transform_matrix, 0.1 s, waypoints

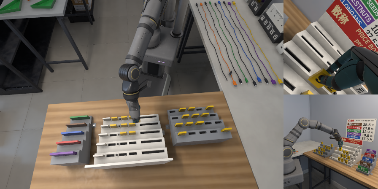R 632 96 983, 9 3 -100, 93 36 10, 0, tips 13 31 105, 14 47 106, 5 38 53. Base. Camera 822 185 1625, -43 -14 -89, -29 96 -1
matrix: -0.360 0.928 0.094 0.632 0.933 0.358 0.035 0.096 -0.001 0.100 -0.995 0.983; gripper: 0.000; thumb: 0.013 0.031 0.105; index: 0.014 0.047 0.106; middle: 0.005 0.038 0.053
base: 0.000 0.000 0.000

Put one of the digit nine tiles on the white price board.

matrix: -0.360 0.927 0.105 0.693 0.933 0.358 0.036 0.028 -0.004 0.111 -0.994 0.995; gripper: 0.001; thumb: 0.014 0.041 0.102; index: 0.016 0.036 0.103
